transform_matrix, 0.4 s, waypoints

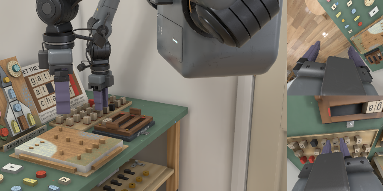R 180 -630 51, 0 0 -100, 55 83 0, 30. L 318 -46 268, 0 0 -100, 0 -100 0, 94. Base. Camera 319 927 587, -18 -94 -31, -98 19 0
right matrix: -0.834 0.552 -0.004 0.180 0.552 0.834 0.004 -0.630 0.005 0.002 -1.000 0.051; gripper: 0.030
left matrix: 1.000 0.000 0.000 0.318 0.000 -1.000 0.000 -0.046 0.000 0.000 -1.000 0.268; gripper: 0.094
base: 0.000 0.000 0.000

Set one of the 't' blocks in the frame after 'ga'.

right matrix: -0.834 0.552 -0.003 0.179 0.552 0.834 0.004 -0.630 0.005 0.001 -1.000 0.037
left matrix: 1.000 0.000 0.000 0.317 0.000 -1.000 0.000 -0.046 0.000 0.000 -1.000 0.268
